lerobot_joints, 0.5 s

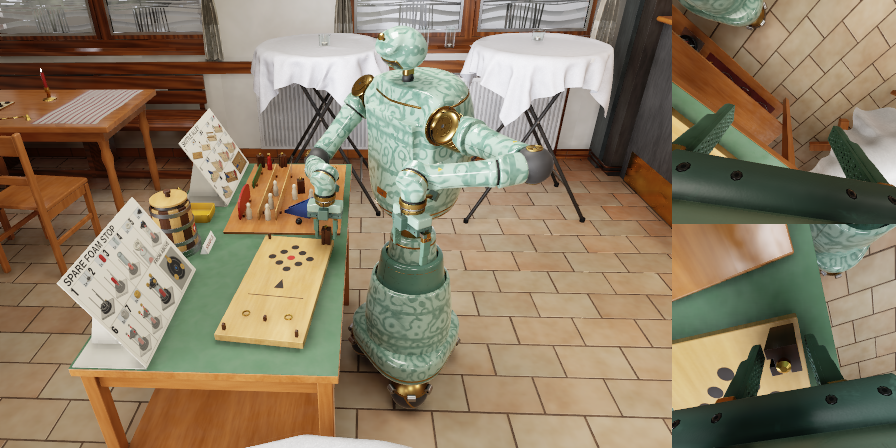R joints 52 2 -66 92 94 -136 71, 394 39 61, 0 0 -100, -80 60 0, 48. L joints 36 94 -34 125 122 -101 65, 336 422 199, 0 0 -100, 0 100 0, 110. Torso joints 339. Base. Camera 1032 1328 942, -40 -76 -51, -88 47 -2
{"right_j1.pos": 51.8, "right_j2.pos": 1.6, "right_j3.pos": -66.1, "right_j4.pos": 91.9, "right_j5.pos": 94.3, "right_j6.pos": -136.3, "right_j7.pos": 71.2, "right_grip.pos": 44, "left_j1.pos": 35.8, "left_j2.pos": 94.2, "left_j3.pos": -33.6, "left_j4.pos": 125.4, "left_j5.pos": 121.8, "left_j6.pos": -101.5, "left_j7.pos": 64.6, "left_grip.pos": 100, "t1.pos": 339.2, "forward.pos": 0.0, "left.pos": 0.0, "turn_left.pos": 0.0}

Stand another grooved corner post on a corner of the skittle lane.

{"right_j1.pos": 64.9, "right_j2.pos": 8.7, "right_j3.pos": -70.7, "right_j4.pos": 102.0, "right_j5.pos": 113.2, "right_j6.pos": -138.4, "right_j7.pos": 84.9, "right_grip.pos": 44, "left_j1.pos": 35.8, "left_j2.pos": 94.1, "left_j3.pos": -33.6, "left_j4.pos": 125.4, "left_j5.pos": 121.8, "left_j6.pos": -101.6, "left_j7.pos": 64.8, "left_grip.pos": 100, "t1.pos": 339.5, "forward.pos": 0.1, "left.pos": -0.3, "turn_left.pos": 0.0}
